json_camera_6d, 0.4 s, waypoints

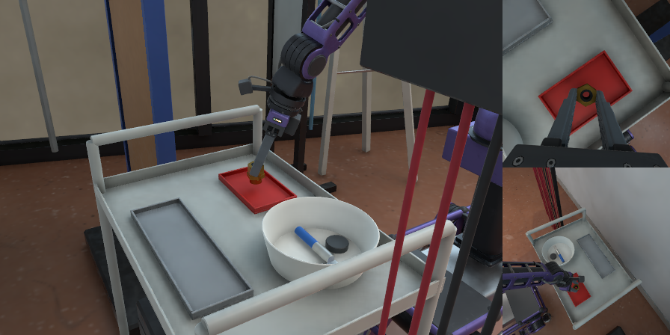R 12 -4 930, -34 80 49, 18 -46 87, 29. Camera 1273, 1 -88 -47
{"arm": {"position": [0.012, -0.004, 0.930], "rotation": [-0.922, -0.386, -0.010, 0.181, -0.457, 0.871], "gripper": 0.029}}

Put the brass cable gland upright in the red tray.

{"arm": {"position": [0.012, 0.012, 0.938], "rotation": [-0.922, -0.386, -0.011, 0.181, -0.457, 0.871], "gripper": 0.000}}
